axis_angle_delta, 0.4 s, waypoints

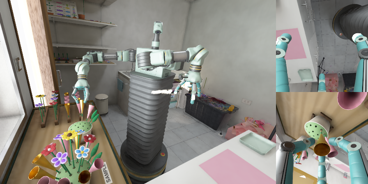R 601 -174 196, 33 45 -83, -90 43 -12, 37, tips 0 -27 146, 23 13 146, -23 13 146. L 255 401 325, 0 0 -100, 0 -100 0, 142, tips 0 82 147, 71 -41 147, -71 -41 147. Base. Camera 1004 574 591, -75 -55 -36, -61 79 8

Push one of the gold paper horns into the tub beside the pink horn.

right position: -1.0 -1.2 2.1; rotation: -0.06 -0.90 -0.43 1.9; gripper: 4.2; thumb: 0.0 -0.3 0.1; index: 0.2 0.1 0.0; middle: -0.2 0.2 0.1
left position: 0.0 0.0 0.0
base: 0.0 0.0 0.0
